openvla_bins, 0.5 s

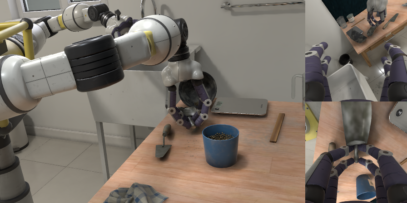R 146 70 1274, 21 95 25, 98 -22 1, 10, tips 30 -17 234, 29 18 234, -29 20 234, -29 -19 234. L -36 -266 1626, 73 59 -35, -69 62 -37, 202, tips 29 117 235, 29 -117 235, -29 -117 235, -29 117 234. Camera 583, -10 -93 -36

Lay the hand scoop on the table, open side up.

129 133 130 125 128 127 0 128 118 133 128 143 137 128 143 136 128 114 136 128 128 128 128 128 128 255 128 128 128 128 128 128 128 128 128 128 128 128
